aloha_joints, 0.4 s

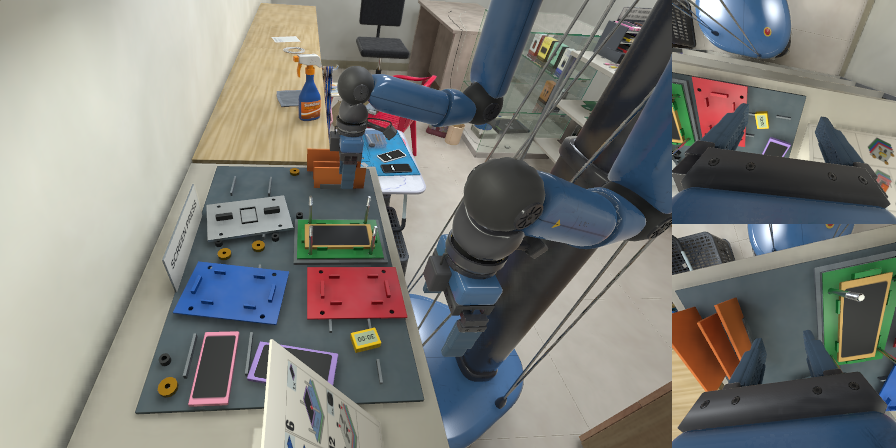R joints -12 -9 115 1 -106 11, 372 -154 99, 0 1 -100, -1 100 1, 53. L joints 19 -22 137 0 -115 -19, 269 282 162, 0 0 -100, 0 100 0, 94. Torso joints 790. Base. Camera 470 555 593, -9 -73 -68, -100 6 6
[0.340, -0.389, 2.395, 0.001, -2.006, -0.339, 1.00, -0.201, -0.154, 2.005, 0.009, -1.845, 0.197, 0.57, 0.790, 0.000, 0.000, 0.000]

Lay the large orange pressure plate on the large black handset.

[0.340, -0.388, 2.395, 0.000, -2.006, -0.339, 1.00, 0.103, -0.193, 2.095, -0.002, -1.901, -0.111, 0.20, 0.790, 0.000, 0.000, 0.000]
